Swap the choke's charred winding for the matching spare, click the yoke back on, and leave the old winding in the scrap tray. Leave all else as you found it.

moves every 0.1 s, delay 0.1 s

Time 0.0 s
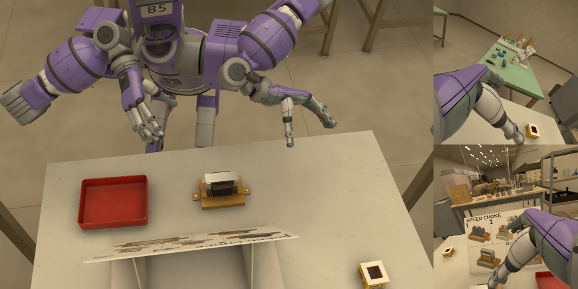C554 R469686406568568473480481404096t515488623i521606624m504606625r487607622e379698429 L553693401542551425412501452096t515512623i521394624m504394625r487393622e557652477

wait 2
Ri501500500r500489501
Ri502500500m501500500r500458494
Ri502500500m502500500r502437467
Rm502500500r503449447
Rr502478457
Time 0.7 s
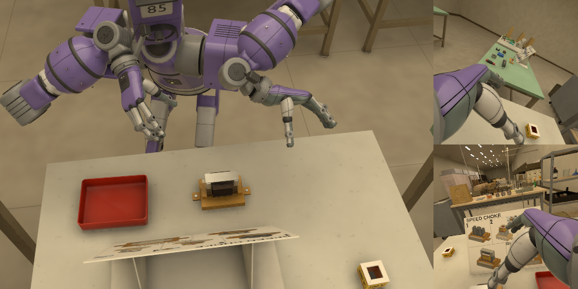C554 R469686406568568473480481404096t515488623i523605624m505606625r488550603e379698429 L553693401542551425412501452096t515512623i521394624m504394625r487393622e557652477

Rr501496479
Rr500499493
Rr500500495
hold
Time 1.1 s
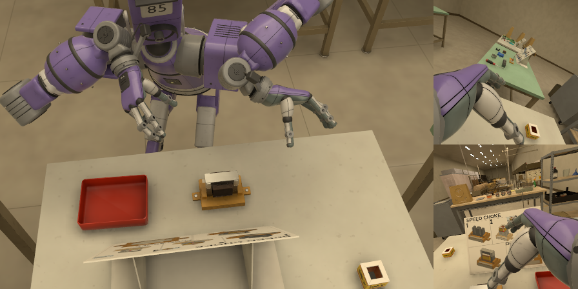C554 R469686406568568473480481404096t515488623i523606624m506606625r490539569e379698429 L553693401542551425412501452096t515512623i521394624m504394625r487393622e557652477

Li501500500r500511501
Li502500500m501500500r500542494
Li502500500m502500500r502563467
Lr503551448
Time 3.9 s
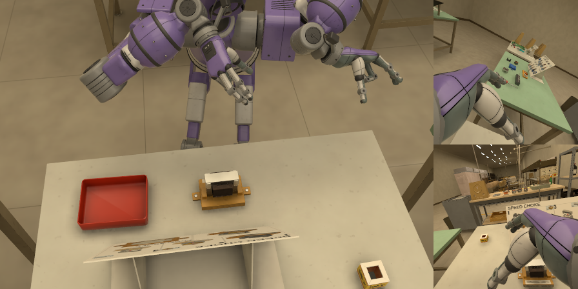C554 R517686433570568479489481402096t515488623i523606624m506606625r490540566e425698449 L601693435548551429417501444096t515512623i523394624m506394625r490460567e598652511

L501501500
L504503500501501502500
L508508500503502505500
L512513500505504508500e515514511
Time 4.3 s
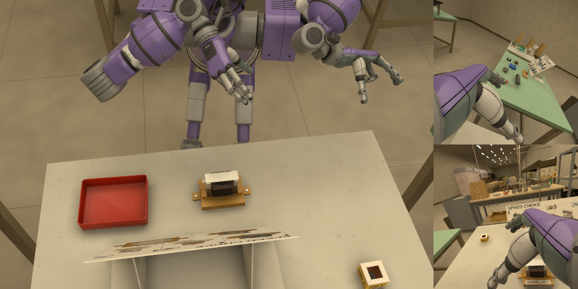C554 R517686433570568479489481402096t515488623i523606624m506606625r490540566e425698449 L602694435546553429416500445096t515512623i523394624m506394625r490460567e601654512

L515519499506506510500e519519514
L516525498507509513500e524527516
L513531495508512515500
L507535491508516516500
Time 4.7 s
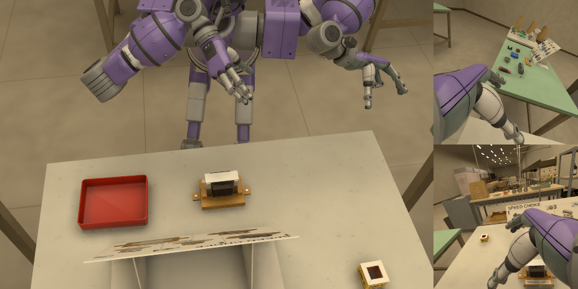C554 R517686433570568479489481402096t515488623i523606624m506606625r490540566e425698449 L607703435529566430412490454096t515512623i523394624m506394625r490460567e610665519

L500539485508521516500e528546507
L490541479506527516500e527552501
L478540473504532515500e524555493
L466536470502535512500e519553485
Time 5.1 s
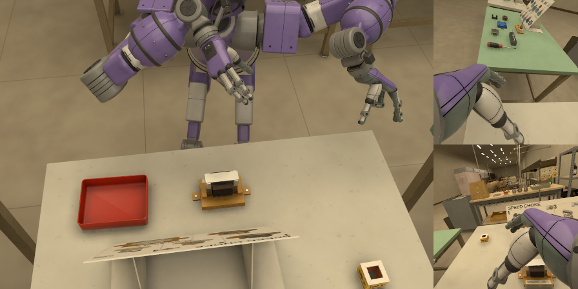C554 R517686433570568479489481402096t515488623i523606624m506606625r490540566e425698449 L602722426483575436405470489096t515512623i523394624m506394625r490460567e622686519

L453532466499539509500e515552477
L443523466496540506500e509546469
L434516466493542503500e504540461
L430509470491542499500
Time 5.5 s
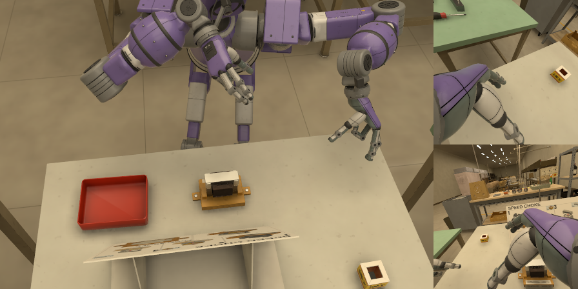C554 R517686433570568479489481402096t515488623i523606624m506606625r490540566e425698449 L581732414447570452415462537096t515512623i523394624m506394625r490460567e626706506

Re500500499 L429503475488540496500e494524458
L429499481487538495500e491517457
L434495487486535494500e488508460
L441493492486531493500e488503465
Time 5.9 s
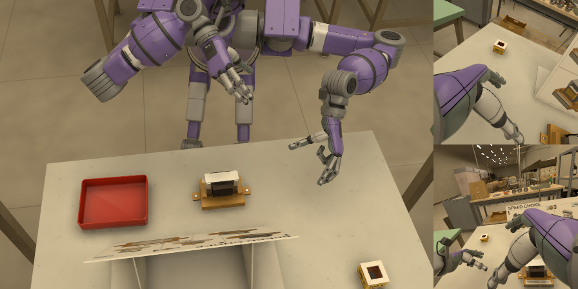C554 R517686433570568479489481402096t515488623i523606624m506606625r490540566e425699449 L551733405431568477449476583096t515512623i523394624m506394625r490460567e622714488

L451493496487525493500e488498471
L460494498489520494500e489497476
L470495500492515495500e492495483
L479497500494511496500e494496488
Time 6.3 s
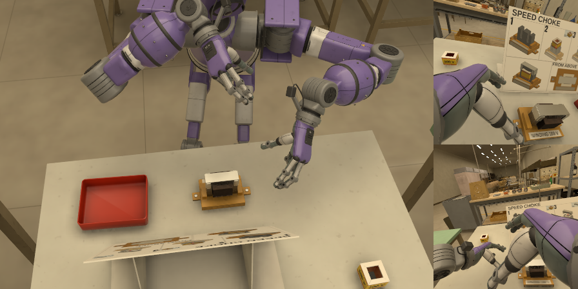C554 R517686433570568479489481402096t515488623i523606624m506606625r490540566e425699449 L530730404433573490482497598096t515512623i523394624m506394625r490460567e617713477

L490498500
L497500500499502500500
hold
hold
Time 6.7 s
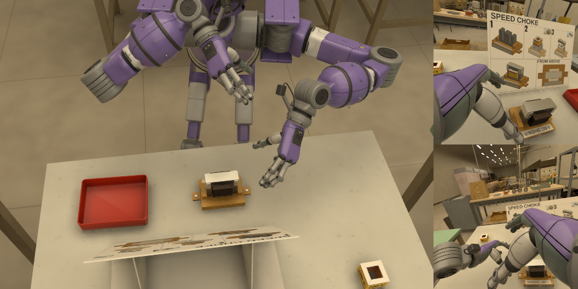C554 R517686433570568479489481402096t515488623i523606624m506606625r490540566e425699449 L527730404433574492488500599096t515512623i523394624m506394625r490460567e616712475

hold
R500501497500500501500
R499505490500500505500
R497513478501500511500e505504498
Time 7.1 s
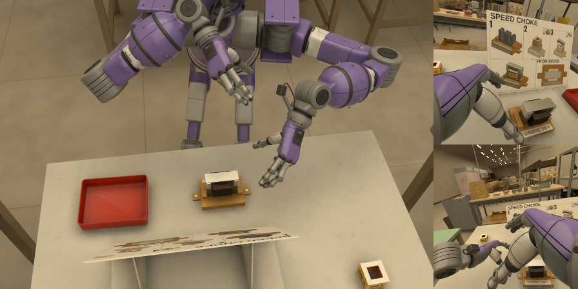C554 R517688430567571479490481402096t515488623i523606624m506606625r490540566e425699449 L527730404433574492487500599096t515512623i523394624m506394625r490460567e616712475

R495521467502500517500e510510495
R492531458503499523500e512513494
R489538454504498527500e513514494
R485543456505496529500e512514495
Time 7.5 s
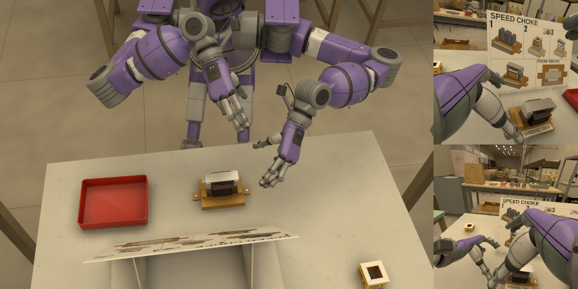C554 R513699415544588483496483401096t515488623i523606624m506606625r490540566e430703447 L527730404433574491487500599096t515512623i523394624m506394625r490460567e616712475

R483547460507494529500e513515495
R482545467508493526500e511515496
R483539475508494522500e510513497
R487526484506495516500e508508498
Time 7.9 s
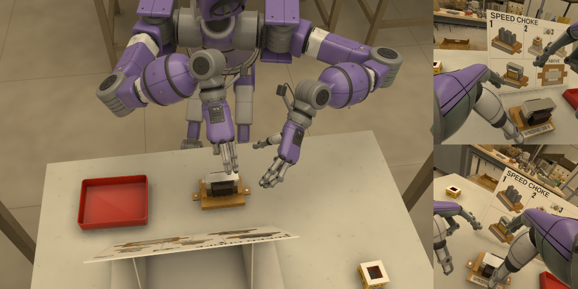C554 R503720401506600498511497401096t515488623i523606624m506606625r490540566e435709445 L527730404433574491487500599096t515512623i523394624m506394625r490460567e616712475

R492516492503497509500
R497506497501499504500
hold
hold
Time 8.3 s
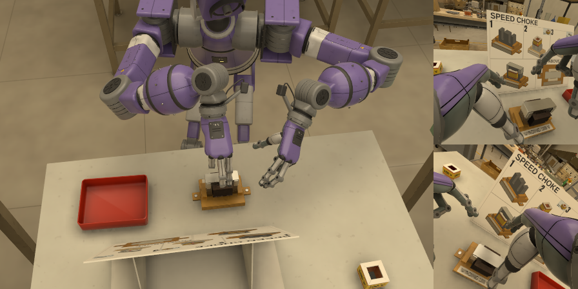C554 R502722400500600500513500401096t515488623i523606624m506606625r490540566e436710445 L527730404433574492487500599096t515512623i523394624m506394625r490460567e616712475

R500500500
R500502500t500503501i500494501m500497500
R500506500t500509501i500488501m500491500
R500512501t500512501i501486501m500488500e492502502
R499522501t500511500i501488500m500488500e488504503
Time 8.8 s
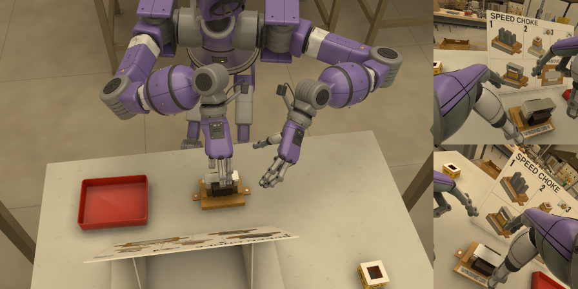C554 R502725400500600500513500401085t515496624i523594626m506598625r490540566e435711445 L527730404433574492487500599096t515512623i523394624m506394625r490460567e616712475

R499528502500501500500t500511500i500489500m500488500
R499528501t500513500i500489500m500488500
R500524501t500514500i500489500m500488500
R500518500t500511500i500495500m500490500
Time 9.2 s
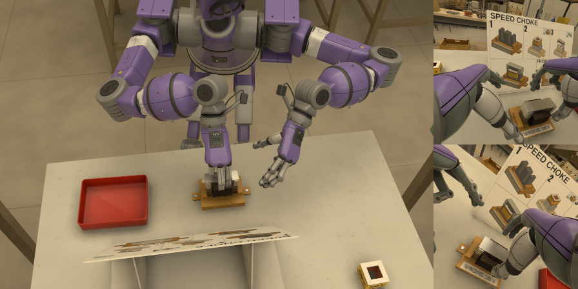C554 R502736400500600500512500401055t515511624i524580626m506583625r490540566e431716446 L527730404433574492487500599096t515512623i523394624m506394625r490460567e616712475

R500511500t500503500i500497500m500495500
R500506500t500502500i500499500m500497500
Rt500503500i500496500m500498500
Rt501513498i499492499m500493498r500500498
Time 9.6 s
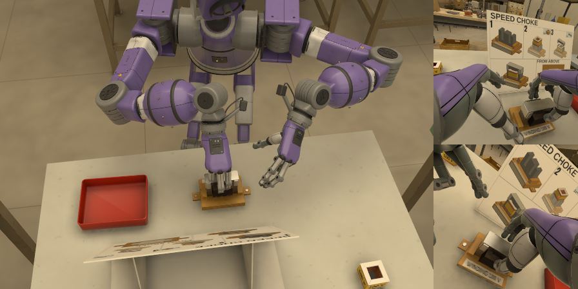C554 R502739400500600500512500401046t515516624i524577626m506577625r490540566e431718446 L527730404433574492487500599096t515512623i523394624m506394625r490460567e616712475

Rt500503500i500498500m500498500r500501500
Ri500498500m500498500r500500501
R500499499t499501501i500496500m500497501r500500501
Ri500495500m500496500
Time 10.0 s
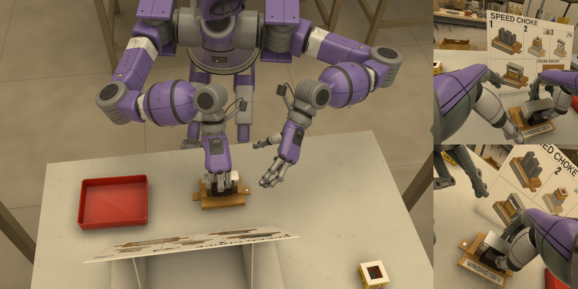C554 R502739400500600500512500401037t515521624i524572625m506573625r490540566e431717446 L527730404433574492487500599096t515512623i523394624m506394625r490460567e616712475

R500499499500499499500t500505500i500495500m500495500
Rt500505500i500495500m500495500
R499500500500500500500t500505500i500495500m500496500
R500500500t500499500i500499500m500495500
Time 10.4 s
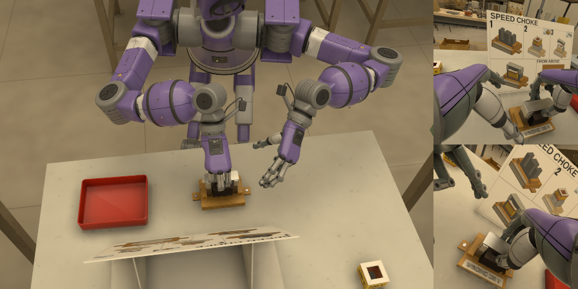C554 R502739400501600500513500401026t515526625i524566626m506567625r490540566e431718446 L527730404433574492487500599096t515512623i523394624m506394625r490460567e616712475

Rt500502500i500498500m500499500
Rt502522493i499489496m500491496r500500498
Rt504539483i497480493m499484492r500500497
Rt506547474i496475489m499478488r500500497
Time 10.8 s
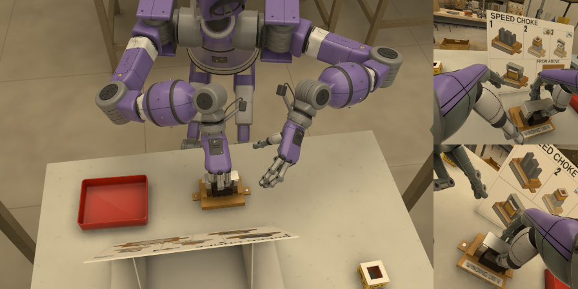C554 R502739400500600500512500401022t515528624i524565625m506565625r490540564e431718446 L527730404433574492487500599096t515512623i523394624m506394625r490460567e616712475

Rt506546475m499479489r500500497
Ri497474489m500478489r500500497
Rr500500497
Rr500501497
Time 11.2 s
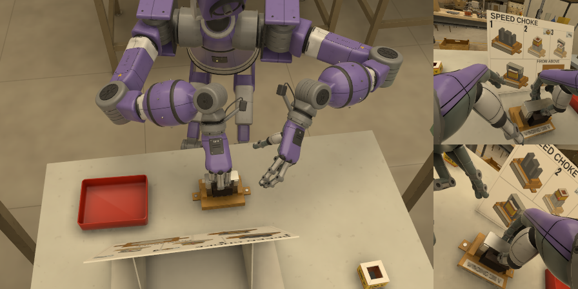C554 R502739400500600500513500401021t514529624i518565625m507565624r490540561e431718446 L527730404433574492487500599096t515512623i523394624m506394625r490460567e616712475

hold
R499499500r500501497
R499496500
R499492500
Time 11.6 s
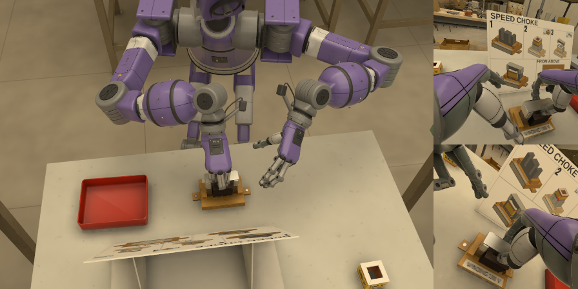C554 R502739400500600500513500401021t515529624i518565625m508565624r490541558e431717446 L527730404433574492487500599096t515512623i523394624m506394625r490460567e616712475

R500488500r500501499
R500485500
hold
R500497500
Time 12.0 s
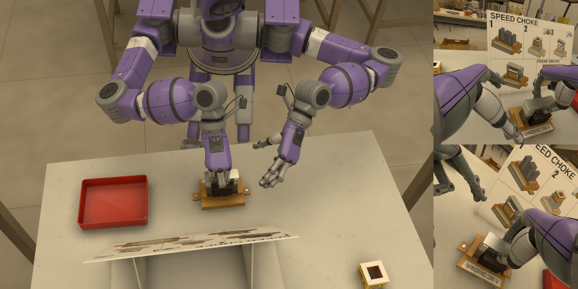C554 R502735400500600500512500401021t515529624i518565625m508565624r490542556e431715446 L527730404433574492487500599096t515512623i523394624m506394625r490460567e616712475

hold
hold
R499492500t505543477i502476490m497479490r500501499 Lt500497501i500506501m500503500
R496484499499500499500t503537483i503480493m497482492 L499500500t500492501i500512501m500509500
